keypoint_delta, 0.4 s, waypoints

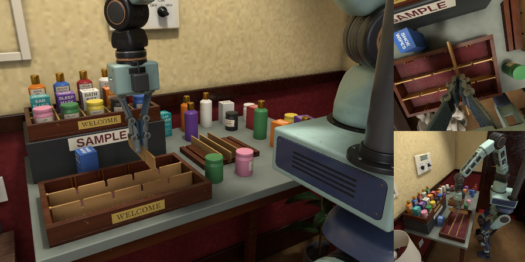R -135 271 697, 1 100 1, 88 -1 48, 3. Base. Camera 1192, -1 33 94, 100 2 0

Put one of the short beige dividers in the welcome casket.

R386525418503500501495501497 B500500500
